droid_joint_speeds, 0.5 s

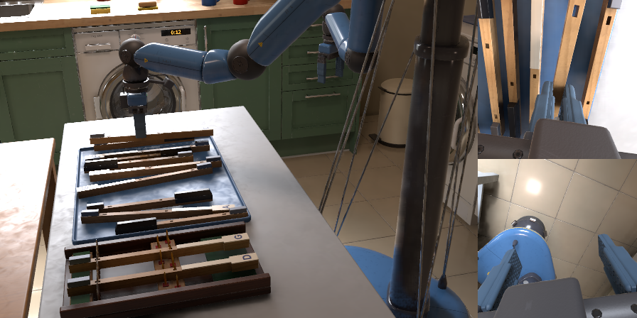R joints 65 -2 112 0 -110 -37, 221 -520 55, 0 0 -100, -48 -88 0, 94. L joints -5 36 59 0 -95 30, 643 166 67, 1 0 -100, 42 -91 0, 12. Torso joints 665. Base. Camera -57 1472 658, 27 -86 -42, -96 -29 -2

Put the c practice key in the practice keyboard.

[0.00, 0.00, -0.01, 0.00, 0.00, 0.00, 0.00, 0.35, -0.32, 0.56, 0.00, -0.24, -0.33, 1.00, 0.000, 0.000, 0.000, 0.000]
